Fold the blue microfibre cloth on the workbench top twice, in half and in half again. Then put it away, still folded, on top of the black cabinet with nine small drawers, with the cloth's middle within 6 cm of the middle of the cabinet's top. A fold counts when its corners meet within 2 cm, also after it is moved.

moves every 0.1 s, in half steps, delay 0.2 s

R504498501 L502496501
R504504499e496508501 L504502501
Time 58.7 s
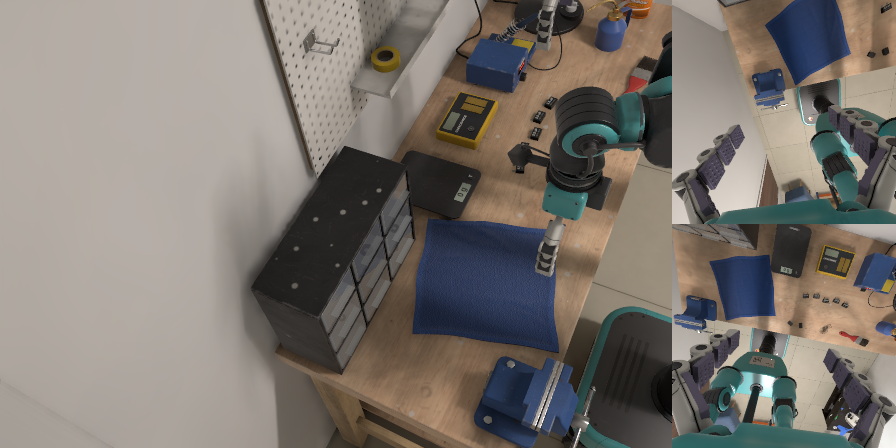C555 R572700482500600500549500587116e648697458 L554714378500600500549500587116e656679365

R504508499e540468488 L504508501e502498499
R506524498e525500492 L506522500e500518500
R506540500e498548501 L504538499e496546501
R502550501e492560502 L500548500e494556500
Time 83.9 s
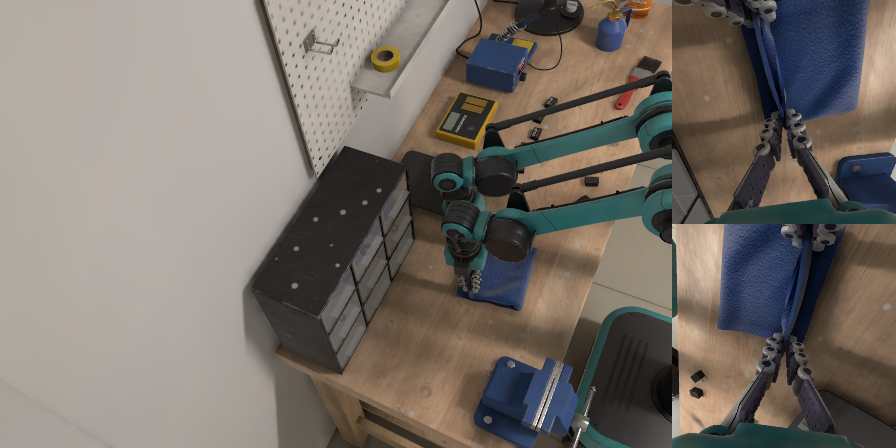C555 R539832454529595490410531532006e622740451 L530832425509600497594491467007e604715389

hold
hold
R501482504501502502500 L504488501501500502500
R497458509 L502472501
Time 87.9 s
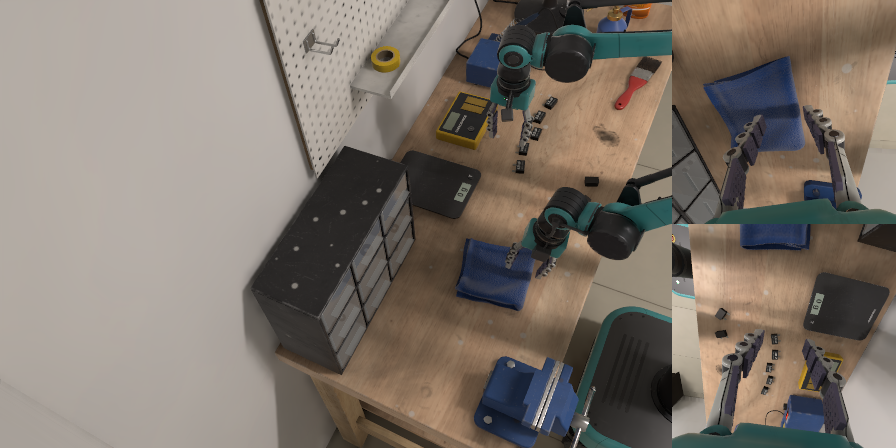C555 R559786496500600500413500550060e658705459 L561829431480598508590521463058e632699383

hold
L502502499
hold
hold
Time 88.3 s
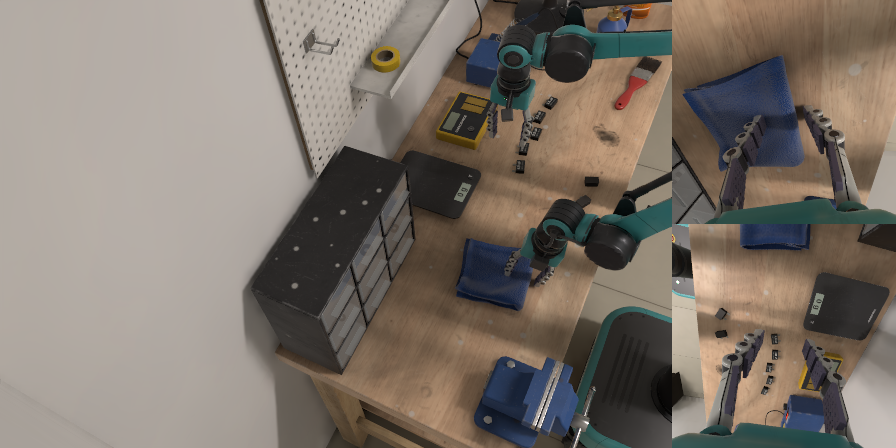C555 R559786496500600500413500550060e658705459 L562836431480598508590521462058e626702387

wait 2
L500498500
L500500500
L500502500
L502502499500500500460
L502500499500500500460
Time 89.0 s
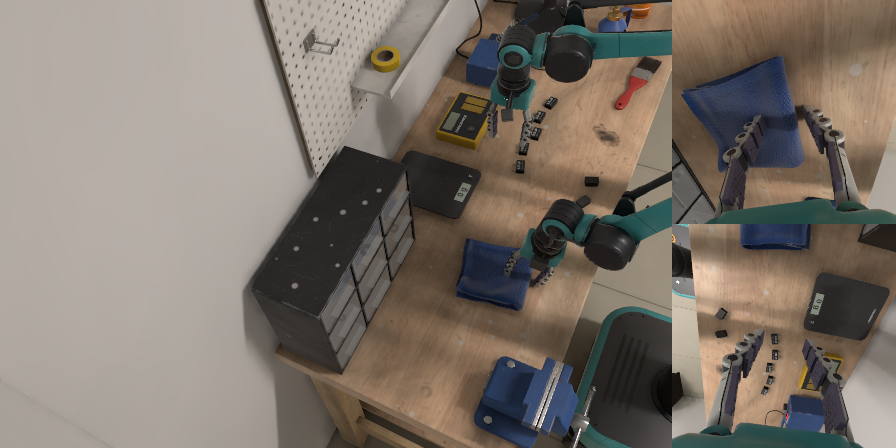C555 R559786496500600500413500550060e658705459 L561837431481598508590521462058e626702388

L502498499500500500460
L500498500500500500460
L502500499499500498490
L502502499499500498490
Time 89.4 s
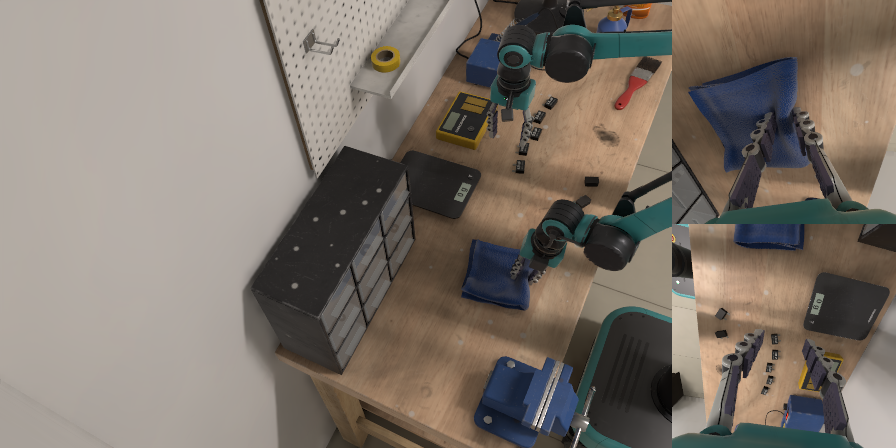C555 R559786496500600500413500550060e658705459 L561837431480598508590521462020e625702388

L504502499499500498494
L502502499500500500492
L502502499500500500494
L502502499500502500494
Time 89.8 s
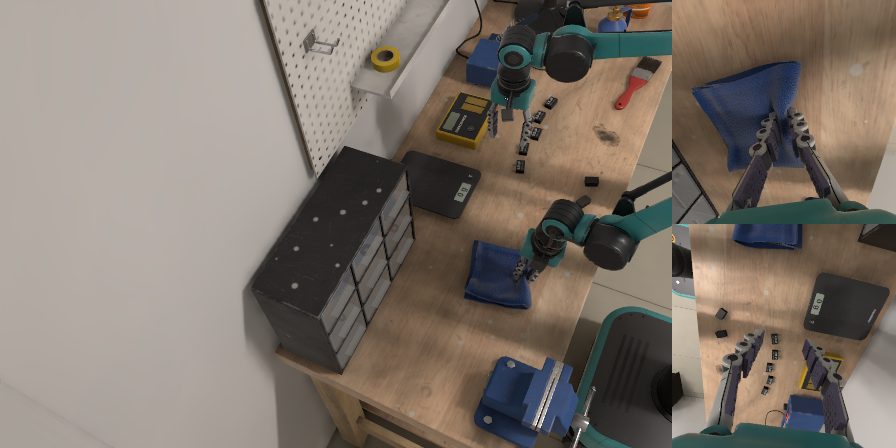C555 R559786496500600500413500550060e658705459 L561837431481598508590521462012e625702388

L502502499500502500493
hold
hold
hold
hold
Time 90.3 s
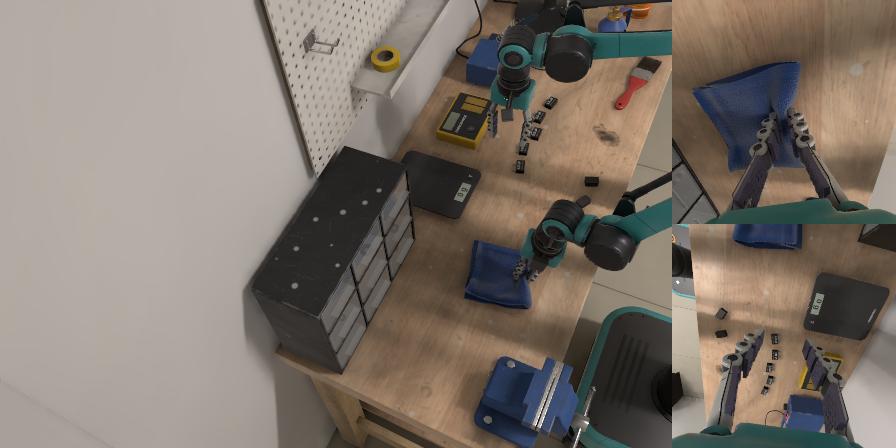C555 R559786496500600500413500550060e658705459 L561837431480598509590522462012e626702388

L496478501
L490454501
L480424502
L473400502501500504500
L466380500503500510500
L461368495507502515500
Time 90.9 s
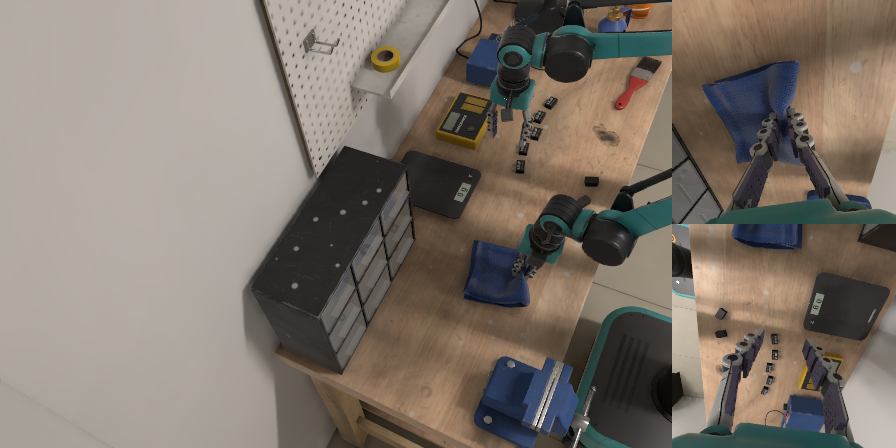C555 R559787496500600500413500550060e658705459 L560833431481598508590521461011e629700385

L457364490510504518500
L454362487510504520500
L452364486511504522500
L449364482509504522500
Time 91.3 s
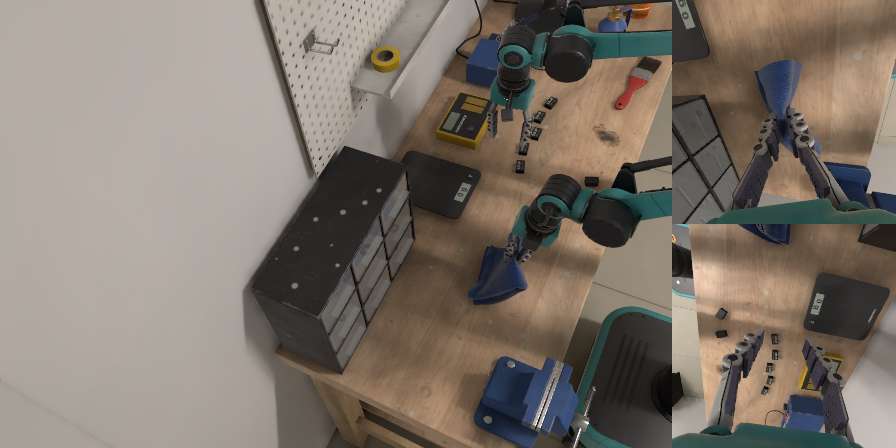C555 R559786496500600500413500550060e658705459 L554812431476597511588526461011e641695375

L446366481509504522500
L443366478509502522500
L439368477511502522500
L436370476511502524500
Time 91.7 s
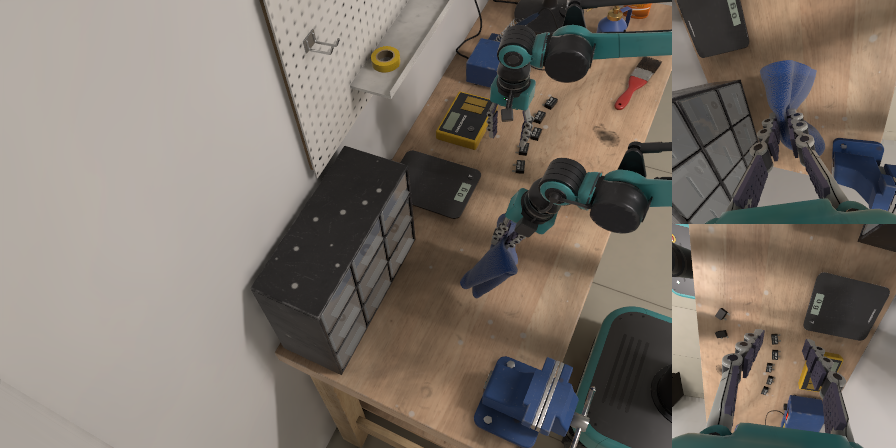C555 R559786496500600500413500550060e658705459 L545790429466593516584537461011e652694368

L434372474511504524500
L431374473509504522500
L424378471509504522500
L420382470509504522500
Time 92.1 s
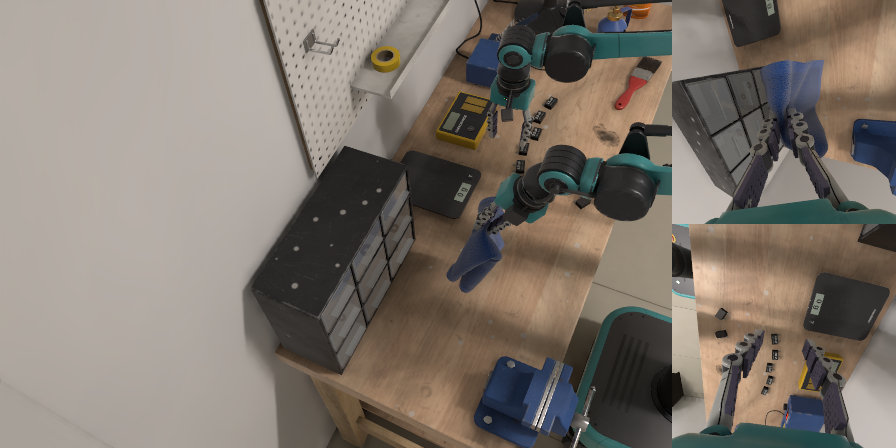C555 R559786496500600500413500550060e658705459 L535770425457587522579549462011e657694365

L413386470511504524500
L409390469511502524500
L403396469511502524500
L396406469509502522500
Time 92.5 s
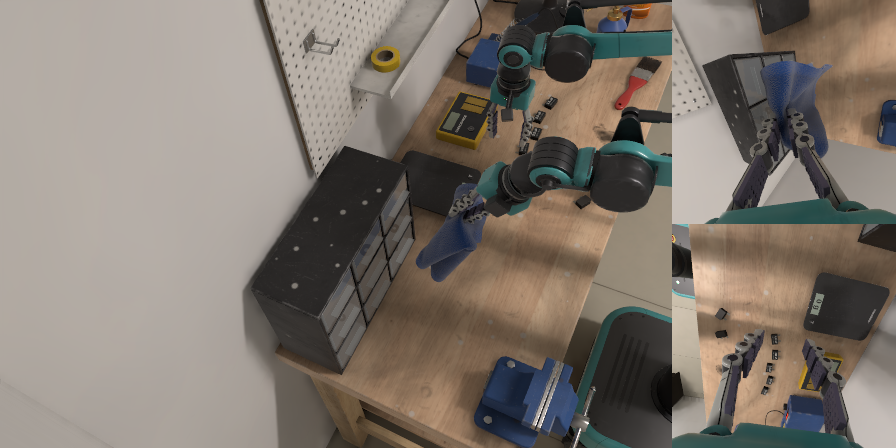C555 R559786496500600500413500550060e658705459 L522751421449581528572558463011e656694365

L393422472509504522500
L396440475508504520500
L410460480510502520500
L426474485508502519500
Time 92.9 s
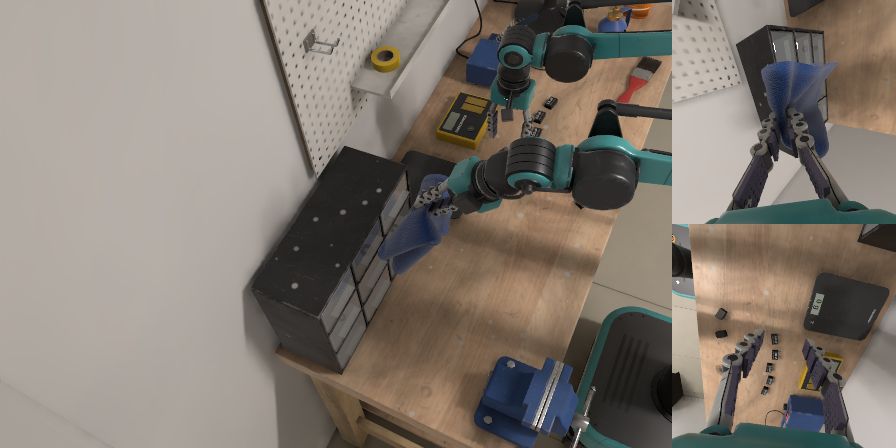C555 R559786496500600500413500550060e658705459 L506736416441573533565568465011e647694368

L455486491
L478492496
L496496499501500504500
hold
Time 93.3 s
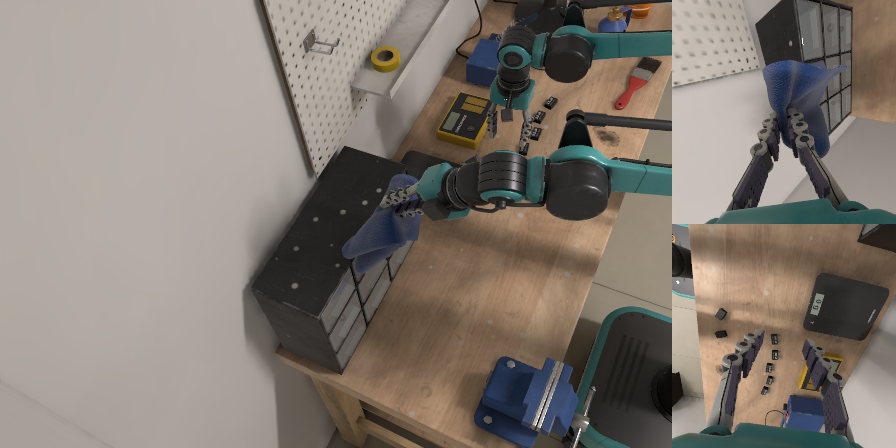C555 R559786496500600500413500550060e658705458 L492731414435566537558575467011e639695369

L502496501
hold
hold
hold
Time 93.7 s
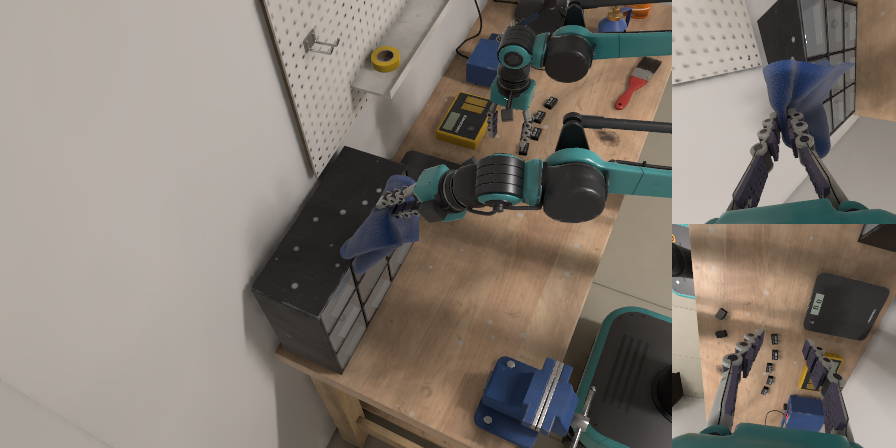C555 R559786496500600500413500550060e658705458 L491731413434565537557576468011e639695369

L505494503
hold
L505494503501500502500
hold
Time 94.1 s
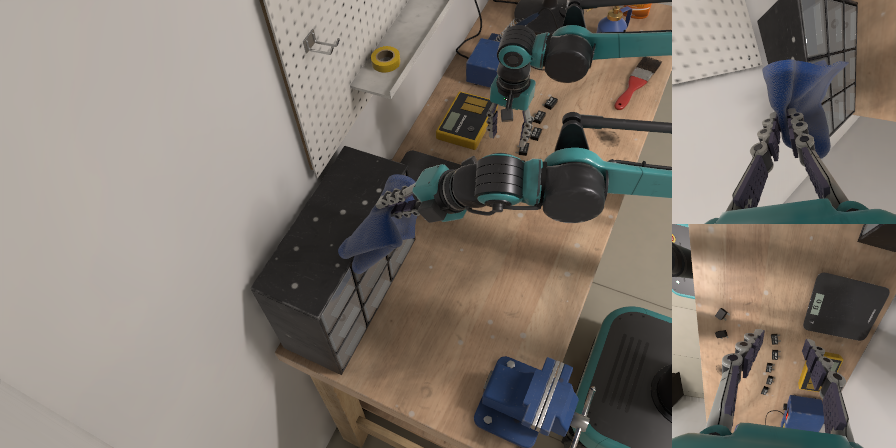C555 R559786496500600500413500550060e658705459 L491731413434565537557576468011e638695369

hold
hold
hold
hold
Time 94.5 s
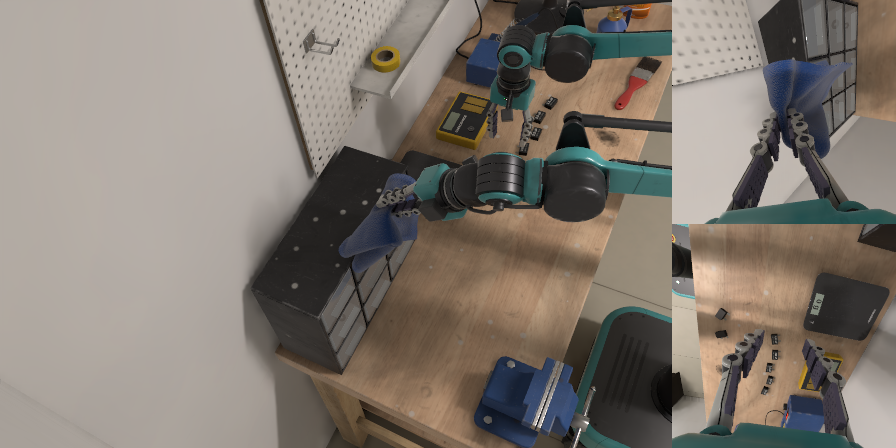C555 R559786496500600500413500550060e658705459 L491731414434565537557576468011e639695369

hold
hold
hold
hold
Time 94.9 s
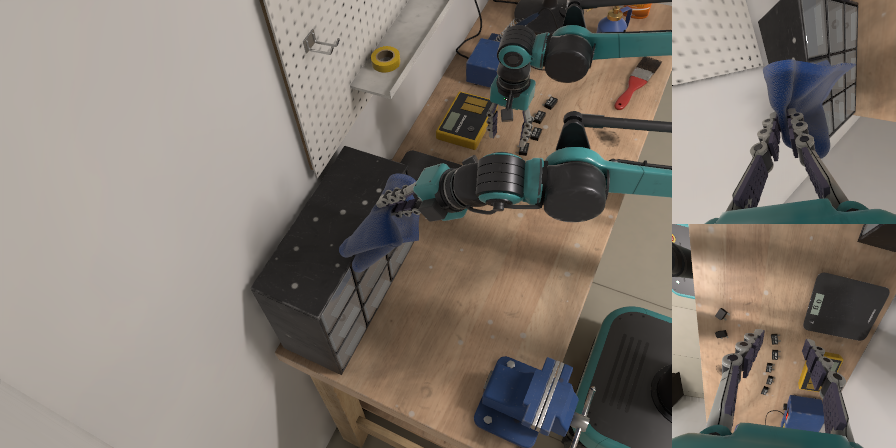C555 R559786496500600500413500550060e658705459 L491731414434565537557576468011e639695369

hold
hold
hold
hold
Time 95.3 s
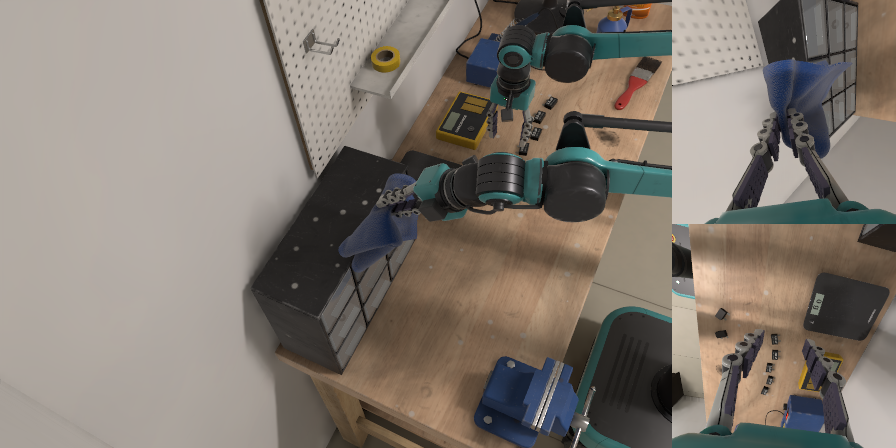C555 R559786496500600500413500550060e658705459 L491731414434565537557576468011e639695369

hold
hold
hold
hold
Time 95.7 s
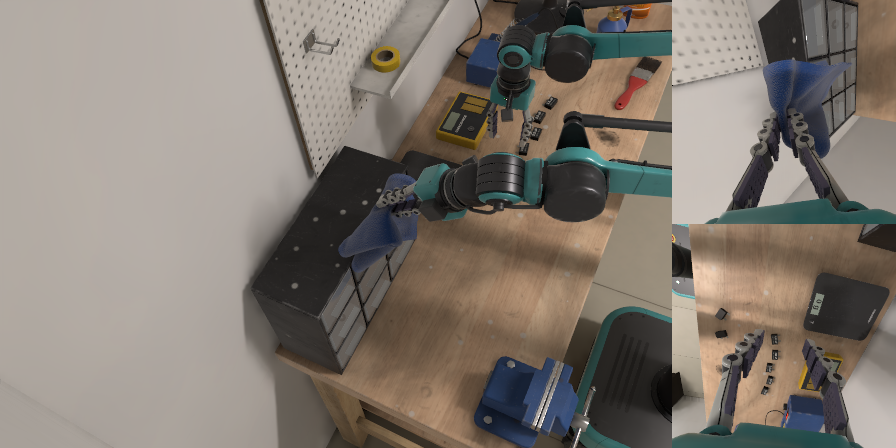C555 R559786496500600500413500550060e658705459 L491731414434565537557576468011e639695369

hold
hold
hold
R502492499 L502498499
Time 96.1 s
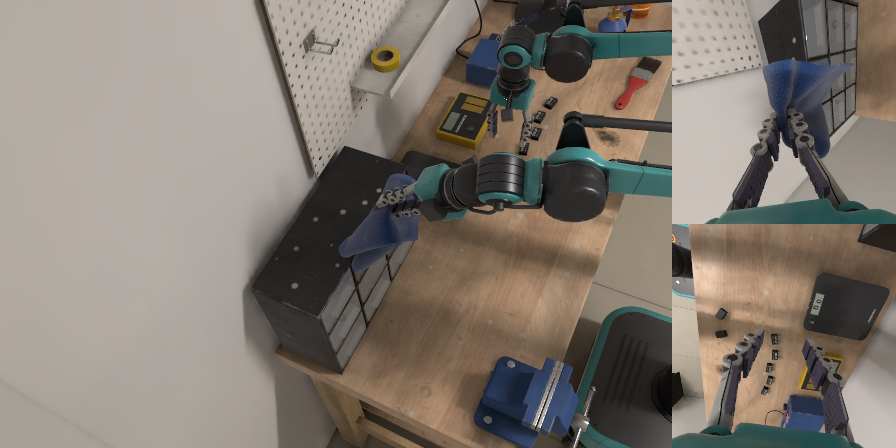C555 R559786496500600500413500550060e658705459 L491731414434565537557576468011e639695369

R502486499e496492501 Le494490502
R502480499e496486501 Le496484501
R502476501e496478501 Le496476501
R502472501e496476501 Le496474501
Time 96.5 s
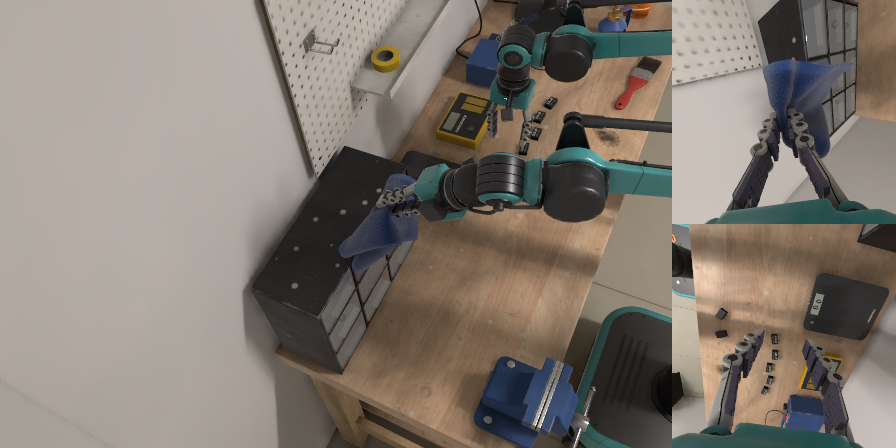C555 R559786496500600500413500550060e658705458 L491731414434565537556576468011e639695369

R502466501e496472501 Le496470501
R502462501e496466501 Le494466502
R504458499e496462501 Le494460502
R504454499e496458501 Le492456502
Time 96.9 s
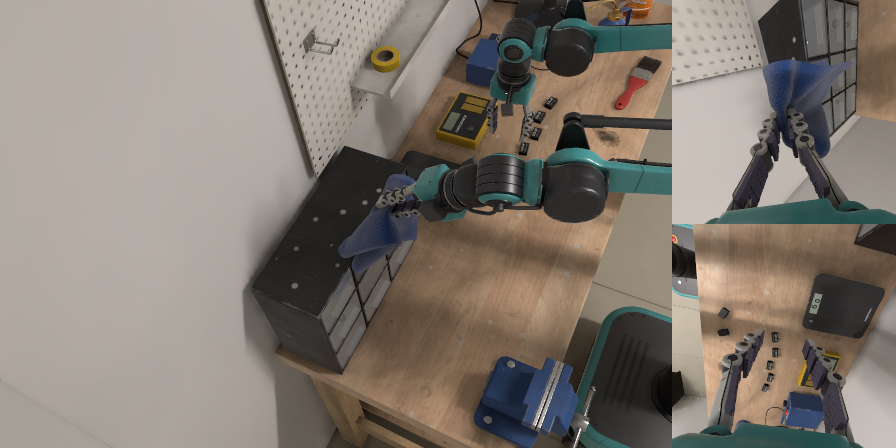C555 R559782496500600500413500550060e658701459 L491731414434565537556576468011e639691369

R504450499e496454501 L504498501e492454502
R502446499e496452501 Le490450503
R502442501e496448501 Le488448502
R502440501e496446501 Le486446502
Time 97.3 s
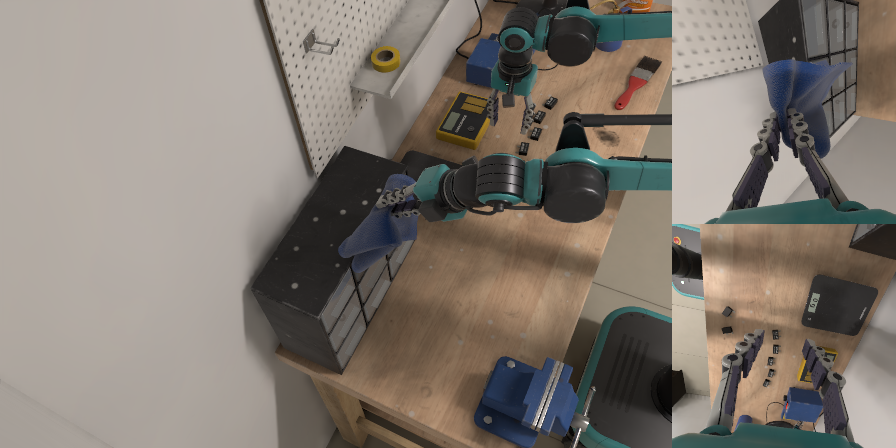C555 R559776496500600500413500550060e658694458 L491731414434565537556576468011e639684369

R502438501e496446501 Le484446503
R502438499e496446501 Le482448503
R502438499e496446501 Le482448503
R502436499e496446501 Le480448504
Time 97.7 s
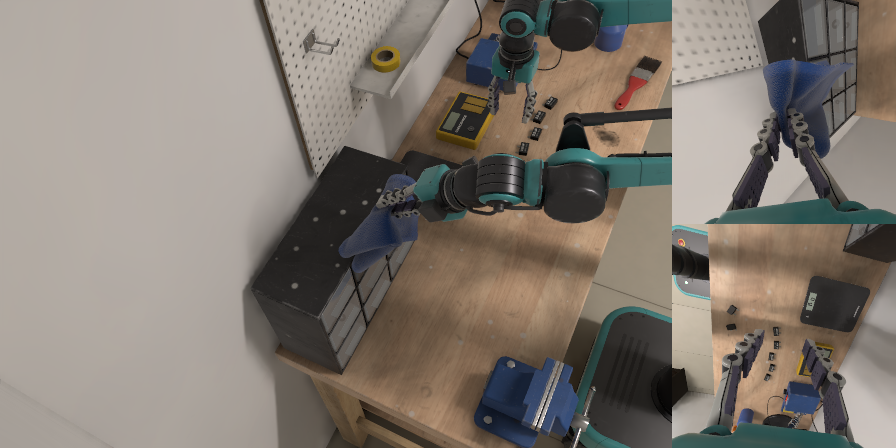C555 R559766496500600500413500550060e658685459 L491731414434565537556576468011e638675369

R504436501e496446501 Le480448504
R504438501e496446501 Le478450505
R504440501e496446501 Le476450505
R502442499e494446502 Le475450506
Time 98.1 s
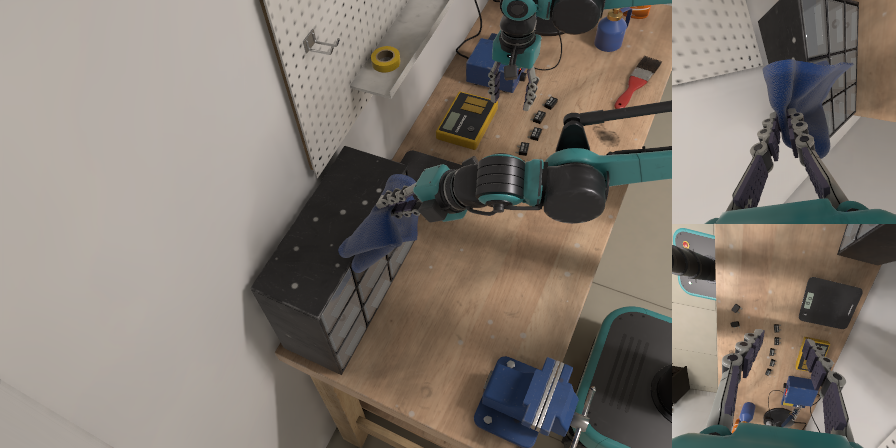C555 R559757496500600500413500550060e658675458 L491732414434565537556576468011e636666369

R502444499e494446502 Le475450506
R502446499e494446502 L504494499e473452506
R502450501e494450502 Le473456506
R504454501e494456502 Le475460506
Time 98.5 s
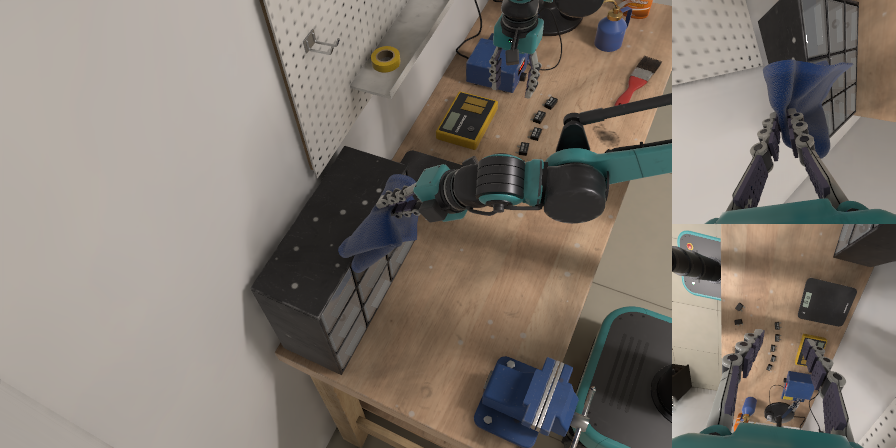C555 R559748496500600500413500550060e658666458 L491732414434565537556576468011e633658370

R504458501e494462502 Le476468505
R504462501e496468501 L502494501e478472505
R502466499e494474502 Le480478504
R502472499e494480502
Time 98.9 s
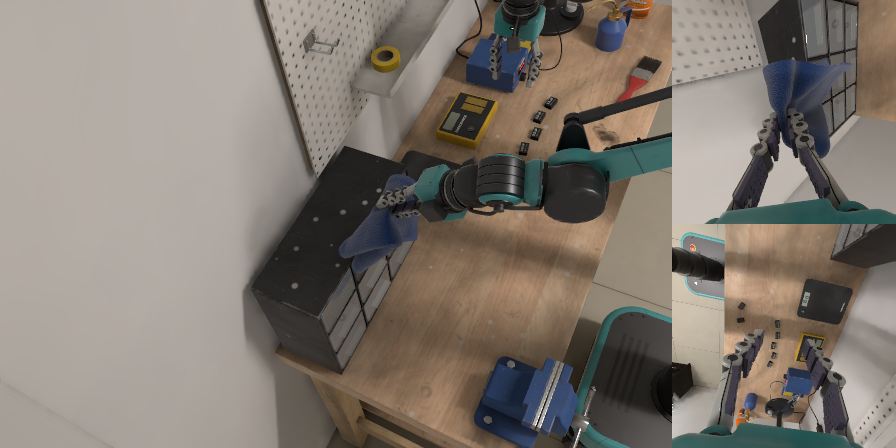C555 R559739496500600500413500550060e658658458 L491731414434565537556576468011e630651370

R502478499e494484502
R502482501
hold
R504492501
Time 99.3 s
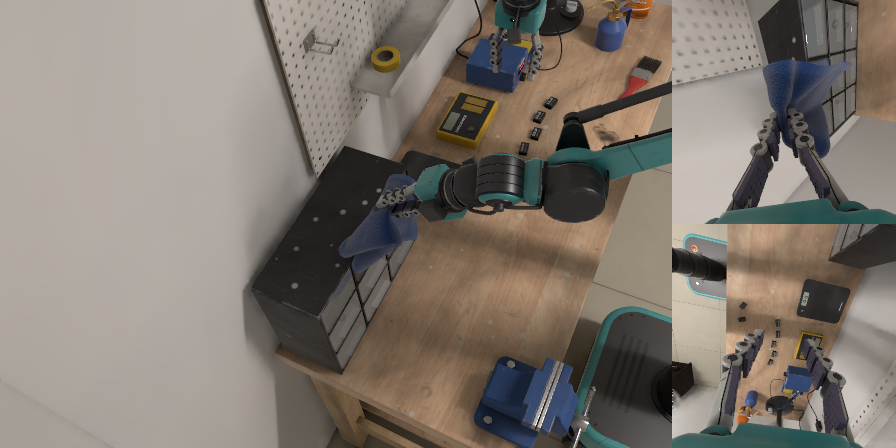C555 R559735496500600500413500550060e658654458 L491731414434565537556576468011e627647371

hold
hold
hold
hold
hold
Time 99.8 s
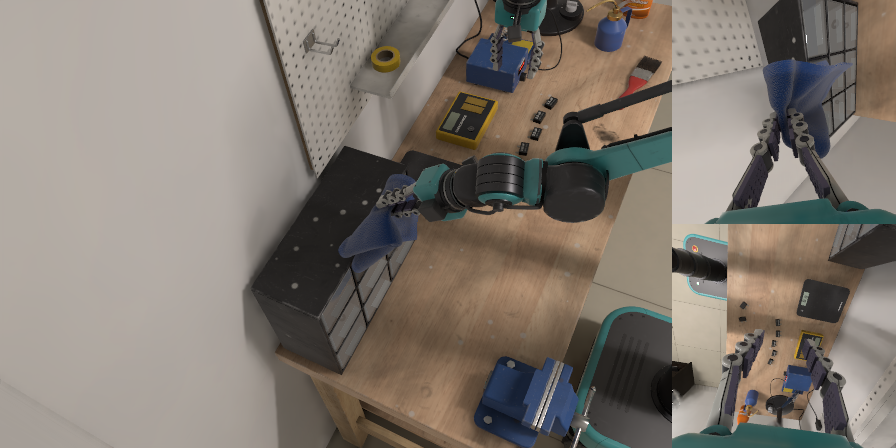C555 R559734496500600500413500550060e658653458 L491731414434565537557576468011e627646371

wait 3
L495478489502488499500
L483464478502476499500
L463450461501464498500
L447448449499456498500
L429452438499452498500
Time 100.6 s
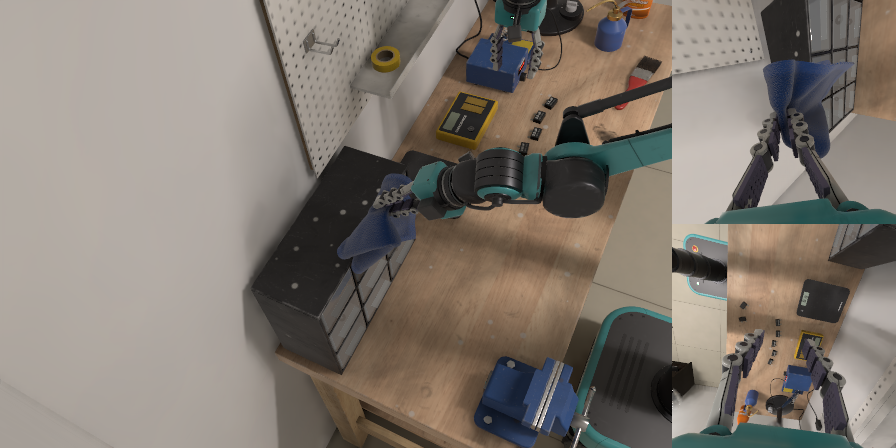C555 R559734496500600500413500550060e658653458 L489728412432566533559575472011e628646371

L417458434500448500500
L409466430500448500500
L407474428502448499500
L404480427501448498500
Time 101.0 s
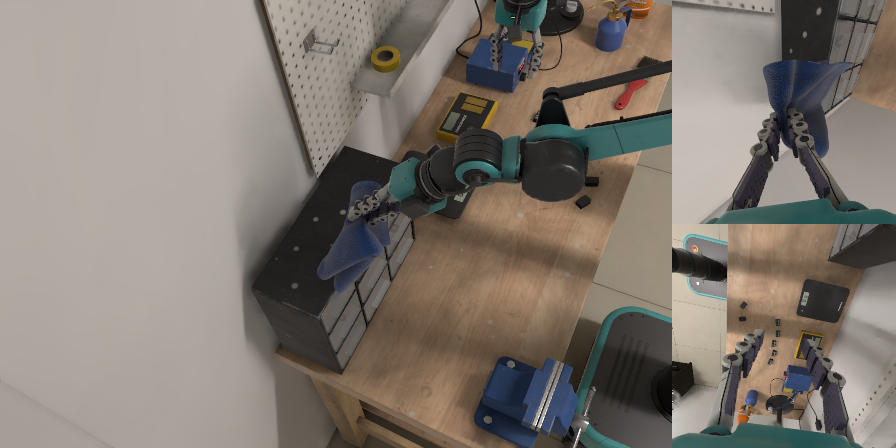C555 R559734496500600500413500550060e658653458 L477721402427567514566574489011e625647372

L402486427501446498500
L400492428499446498500
L399498431499446498500
L399504431499448498500
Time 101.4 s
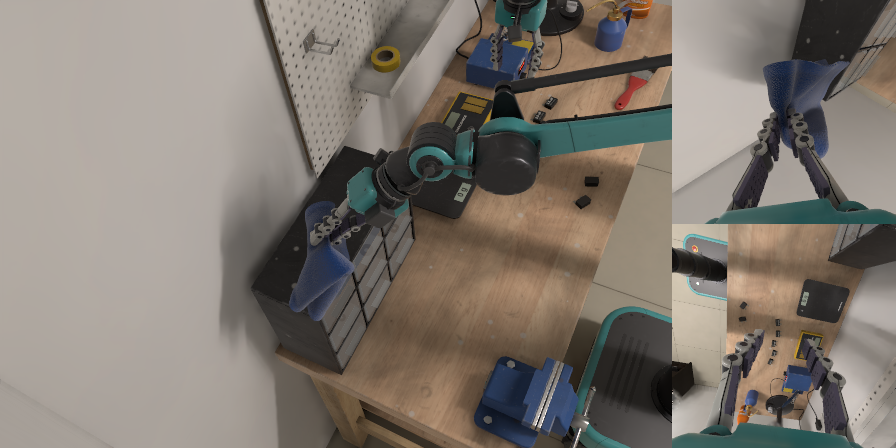C555 R559734496500600500413500550060e659653458 L461719391428569493568573509011e613653374

L402508432499448498500
L415518440500454500500
L430526450500458500500
L443534459500464500500
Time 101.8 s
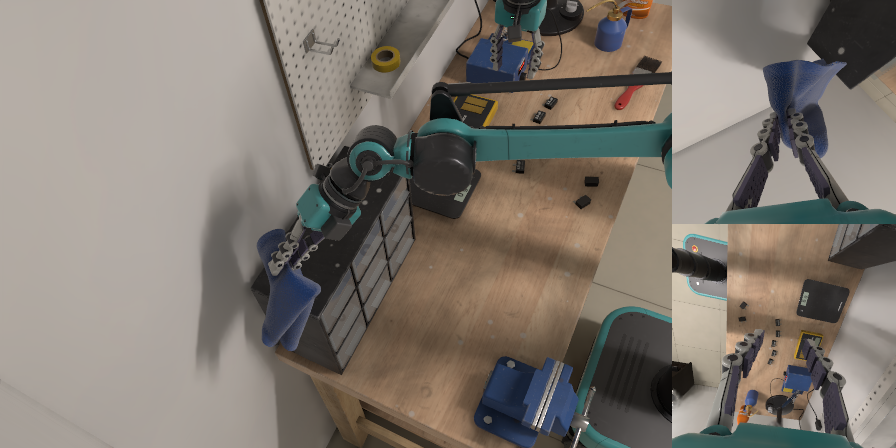C555 R559734496500600500413500550060e659653458 L444720380434570473565571528011e595667377

L461548470500472500500
L477562480498482501500
L491566492499490502500
L502560499
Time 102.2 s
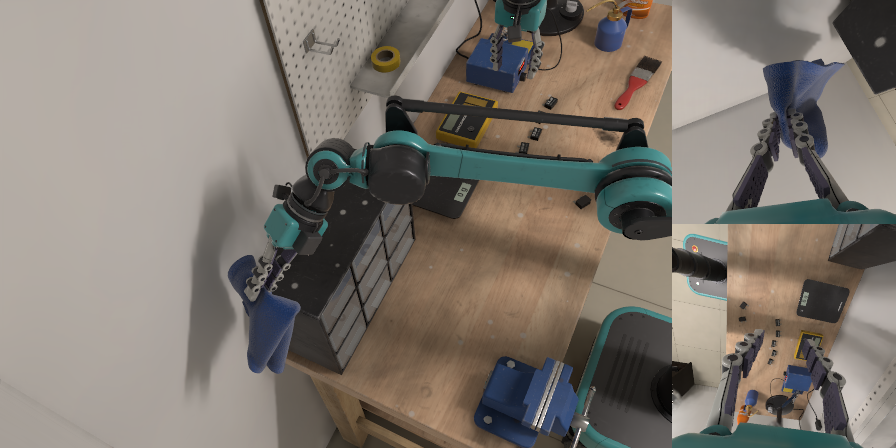C555 R559734496500600500413500550060e659653458 L434727373441571461559571539011e579689379

L507540504
hold
hold
hold
